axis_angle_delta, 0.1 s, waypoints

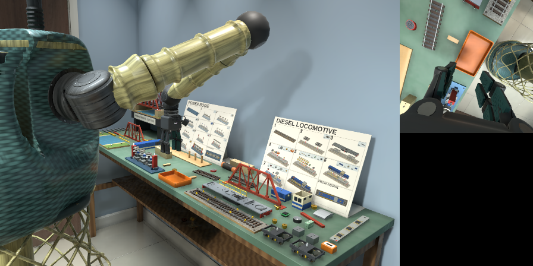R 591 -60 143, 0 0 -100, -99 15 0, 54. Base. Camera -486 -907 529, 82 53 -22, 55 -84 3

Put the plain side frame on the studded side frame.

position: -3.1 -11.4 0.0; rotation: -0.01 0.01 1.00 11.4
base: 0.0 0.0 0.0
